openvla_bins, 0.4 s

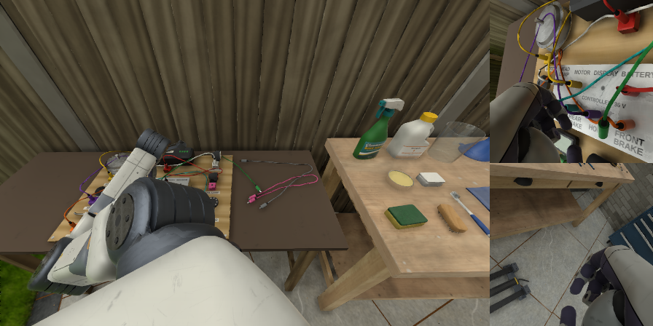R 538 467 24, 0 73 68, 85 -36 38, 6, tips 18 32 106, 18 62 108, 7 44 74, -10 40 66, -22 39 59. L -349 88 676, -11 92 39, 77 32 -55, 9, tips 17 -30 106, 18 -64 108, 7 -43 74, -10 -41 66, -21 -39 60. Base. Head 58 43. Camera 1448, 0 -73 -69

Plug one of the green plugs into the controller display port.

128 128 128 128 128 128 18 128 128 128 128 128 128 128 128 128 128 128 128 128 128 128 139 130 145 138 100 126 24 128 128 128 128 128 128 128 128 128 128 128 128 128 128 128 128 128 128 128 128
